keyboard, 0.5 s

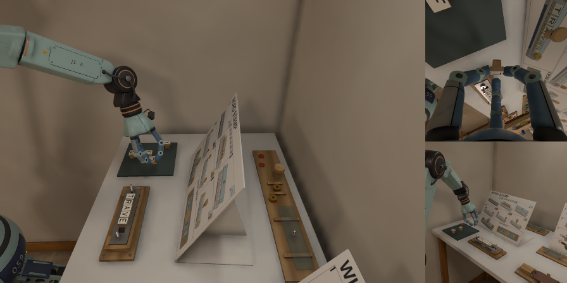R -192 525 650, 27 93 -24, 66 -36 -66, 19, tips 0 -19 147, 17 12 147, -11 6 143. Base. Camera 618, 1 58 82, 100 -1 0

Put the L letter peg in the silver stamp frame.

> a11 r2 s58 i23 e43 x15
